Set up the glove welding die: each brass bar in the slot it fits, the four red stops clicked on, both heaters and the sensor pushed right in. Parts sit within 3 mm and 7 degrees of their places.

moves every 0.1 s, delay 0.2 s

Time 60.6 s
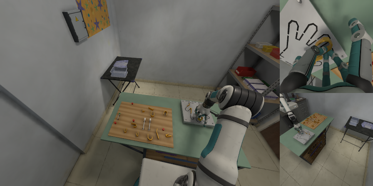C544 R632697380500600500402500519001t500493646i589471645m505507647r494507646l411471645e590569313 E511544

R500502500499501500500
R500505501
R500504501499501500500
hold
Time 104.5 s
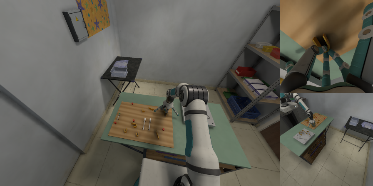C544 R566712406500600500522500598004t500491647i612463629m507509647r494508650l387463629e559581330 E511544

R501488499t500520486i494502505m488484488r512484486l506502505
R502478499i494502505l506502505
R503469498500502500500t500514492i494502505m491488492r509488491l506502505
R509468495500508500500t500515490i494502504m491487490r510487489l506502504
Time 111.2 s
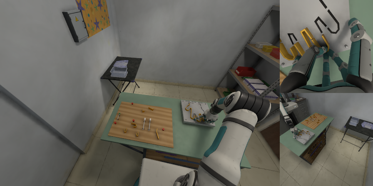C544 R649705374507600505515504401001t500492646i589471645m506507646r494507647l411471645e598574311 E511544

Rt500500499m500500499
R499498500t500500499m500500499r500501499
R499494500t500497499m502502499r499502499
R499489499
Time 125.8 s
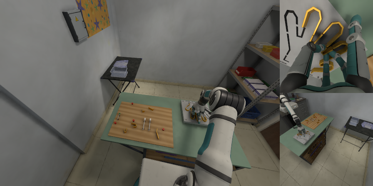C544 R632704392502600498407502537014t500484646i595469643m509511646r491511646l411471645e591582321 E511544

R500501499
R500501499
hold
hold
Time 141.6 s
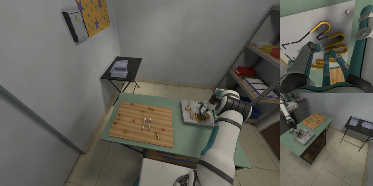C544 R644698390491600497404490474021t500481647i610464631m510515647r489515647l392465633e600589318 E511544

R433498486
R433499486500501500500l496499496
R433499486500501499500l496499496
R433499486500501499500l496499496
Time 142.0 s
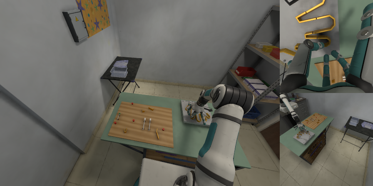C544 R616698384492600497404492475030t500476646i612464629m513519647r486519647l391464633e587572316 E511544

R433499486l496499496
R434499486500501500500l496499496
R434499486l496499496
R434499486500501500500
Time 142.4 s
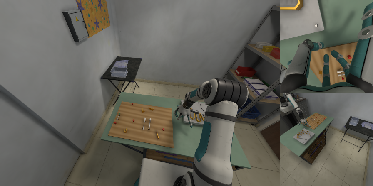C544 R586698378494600498403494476031t500476646i613464629m513519647r486519647l391464632e572561314 E511544

R434499486501501499500
R434499487
R434499487500501500500
R434500486
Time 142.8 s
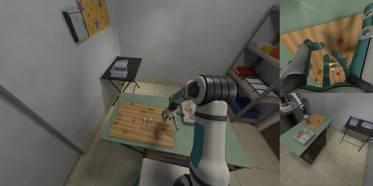C544 R557698372496600499403496478031t500476646i613464629m513519647r486519647l390465632e557555312 E511544

R434499486500501500500
R434499486
R434499486501501500500
R434499487
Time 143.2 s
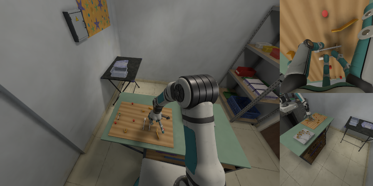C544 R527698367498600499402497479031t500476646i613464629m513519647r486519647l390465632e542553309 E511544

R435499487500501500500
R436499487
R440499488500500500500
R446499489500500500500
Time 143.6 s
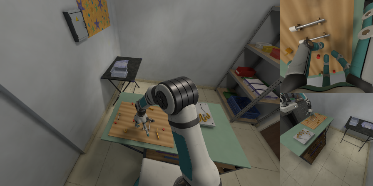C544 R498698361499600500402499481031t500476646i613464629m513519647r486519647l390465632e527554306 E511544

R455499491500501500500
R464499492
R474500494
R484503495
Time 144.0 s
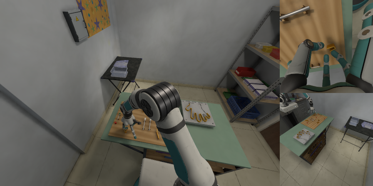C544 R475698357500600500402500482031t500476646i613464629m513519647r486519647l390465632e515557303 E511544

R491505497
R496505498
R499503499501500500500
hold
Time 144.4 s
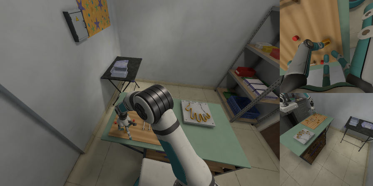C544 R468700355500600500402500482031t500476646i613464629m513519647r486519647l390465632e511560303 E511544

R501499499
hold
R501499499
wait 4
R502499499
hold
hold
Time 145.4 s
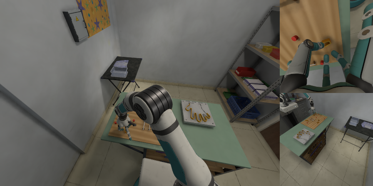C544 R468701355500600500402500482031t500476646i613464629m513519647r486519647l390465632e510561303 E511544

hold
R501500498
R501502498500501500500
R501509498500502500500
R500516498
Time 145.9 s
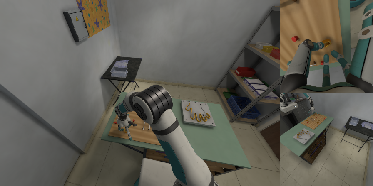C544 R469701355500600500402500482031t500476646i613464629m513519647r486519647l390465632e510561303 E511544

R500519498500501500500
R501519499
R501514499
R501507498t500501500m499498500r502498500l497499497
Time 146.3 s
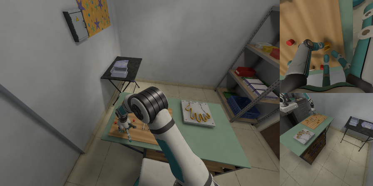C544 R468709355500600500401500484031t500476646i613464629m513519647r486519647l390465632e508564305 E511544

R501503498t500505500m497495500r503495500
R501501499r503495500
Rt500505500m497495499r504495499
Rt500505500m497495499r504495499
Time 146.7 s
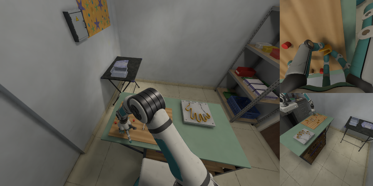C544 R468712355500600500401500484025t500479647i613464629m512517647r488516647l391465632e507567307 E511544

Rt500501500m497495500r501499499
Rt500507496i498500502m496494497r504494496l498499498
Rt500515491i496501503m492489492r508488492l501500500
Rt500522486i494502505m490485488r510484489l504501503
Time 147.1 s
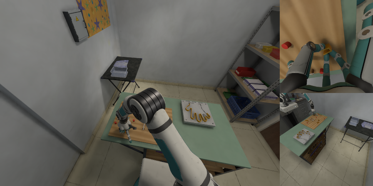C544 R468712355500600500401500484019t500481647i613464629m510514648r490514647l391465632e507567307 E511544

R501498499i494502505l505502504
R501494499i494502505m493486491r508484490l504501503
R501488499i494502505r507484490l502501502
R501478499i494502504
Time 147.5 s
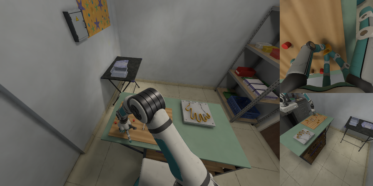C544 R469712355500600500401500484014t500483646i607465634m507512645r493512646l398467638e507567307 E511544

R504470499500502500500i494502504r506484491
R513469501500506500500i494502504m494486491l501500500
R525473504500511500500t500521487i493502504
R542483507499519500500i493502504l502500501
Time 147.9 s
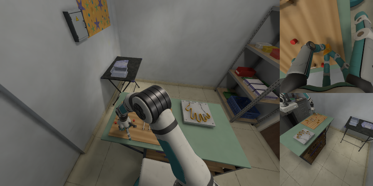C544 R470702355500600501401500487014t500483646i600468639m507512645r493512646l400468640e510562304 E511544

R555493510499525500500i493502504r505483490l504501503
R562498511500528500500m495486491l505502503
R565499511500530500500i496501502l503501502
R566499511500531500500m495485491l499500499
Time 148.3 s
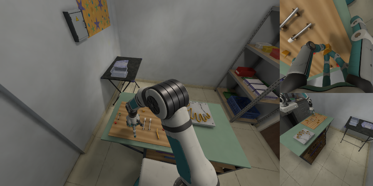C544 R490696359500600500402500518014t500483646i592470643m507512645r493512646l402468641e520555303 E511544

R566499511500530499500r505483490l500500499
R566499511500530499500
R566499512501530499500m496485491r504483490l503501501
R566499512501530499500r504482490l505502502
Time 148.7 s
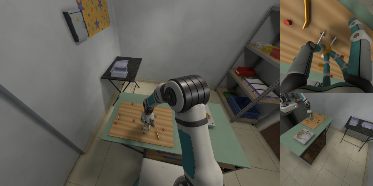C544 R518696364499600499421500561014t500483646i589471645m507512645r493512646l405469642e534552306 E511544

R566499511500530499500
R566499512500530499500
R566499512500530499500
R566499511500530499500m497485492r503482491l501500501
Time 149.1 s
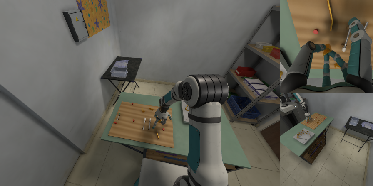C544 R547696370499600500457500590014t500483646i589471645m507511645r492512646l409471644e548552308 E511544

R566499512500531499500
R566499512500531499500
R566499512500530500500
R566499512501530499500r502482490
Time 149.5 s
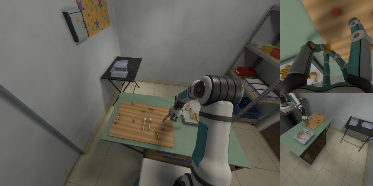C544 R577696376500600500503500600014t500483646i589471645m507511645r492512646l410471645e562555311 E511544

R566499511501530499500
R566499511500530499500
R566499512500530499500
R564499512500529500500
